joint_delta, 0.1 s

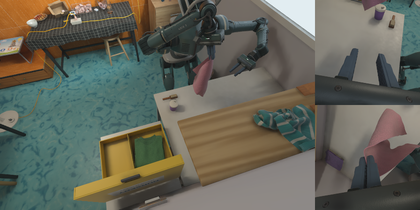R joints 124 28 -73 88 110 -101 120, 426 -65 1227, 31 24 -92, -70 -59 -39, 2. L joints 81 85 -79 123 134 -50 -61, 386 196 987, 19 -82 -53, -98 -16 -10, 35. Torso joints 317. Base. Camera 901 -470 1730, -49 12 -86, 28 96 -3

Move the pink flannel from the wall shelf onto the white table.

R504503490511501504589498 L481498493501537526470500 B500500500
